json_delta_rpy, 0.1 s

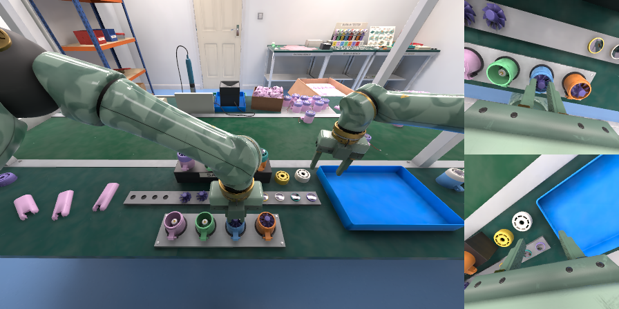R 568 -298 94, -1 0 -100, -34 -94 0, 66. L 422 -9 65, -1 0 -100, -1 -100 0, 22. Base. Head 0 42. Camera 231 0 456, 74 0 -67, 0 -100 0

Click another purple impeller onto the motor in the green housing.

{"left": {"position": {"x": 1.7, "y": 2.0, "z": 8.7}}}
